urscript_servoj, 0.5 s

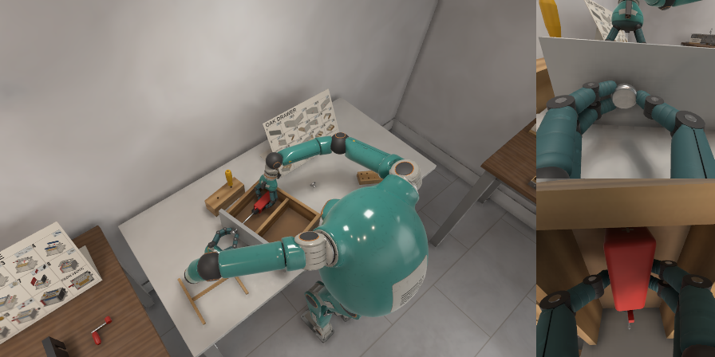R joints 91 21 -70 78 -95 73 58, 464 128 67, -7 32 -95, -97 -25 -2, 35, tips 0 -23 143, 12 29 147, -12 29 147. L joints 74 79 -124 75 -141 -86 -65, 407 339 69, 25 -97 -4, -97 -25 1, 20, tips 0 19 144, 12 -18 145, -12 -18 145. Torso joints 449. Base. Camera -252 625 1403, 48 -35 -80, -61 -79 -2
servoj([1.5930, 0.3616, -1.2170, 1.3530, -1.6623, 1.2672, 1.0121]) # right
rq_move(185) # right
set_thumb([0.000, -0.023, 0.143]) # right
set_index([0.012, 0.029, 0.147]) # right
set_middle([-0.012, 0.029, 0.147]) # right
servoj([1.2839, 1.3709, -2.1562, 1.3009, -2.4664, -1.5061, -1.1325]) # left
rq_move(215) # left
set_thumb([0.000, 0.019, 0.144]) # left
set_index([0.012, -0.018, 0.145]) # left
set_middle([-0.012, -0.018, 0.145]) # left
set_torso([0.449])
set_base([0.000, 0.000, 0.0000])

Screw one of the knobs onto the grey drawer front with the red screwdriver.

servoj([1.5908, 0.3685, -1.2152, 1.3582, -1.6589, 1.2689, 1.0109]) # right
rq_move(215) # right
set_thumb([0.000, 0.016, 0.120]) # right
set_index([0.012, -0.011, 0.130]) # right
set_middle([-0.012, -0.011, 0.130]) # right
servoj([1.2865, 1.3715, -2.1555, 1.3082, -2.4664, -1.5004, -1.1357]) # left
rq_move(208) # left
set_thumb([0.000, 0.022, 0.145]) # left
set_index([0.012, -0.021, 0.146]) # left
set_middle([-0.012, -0.020, 0.146]) # left
set_base([0.000, 0.000, 0.0004])
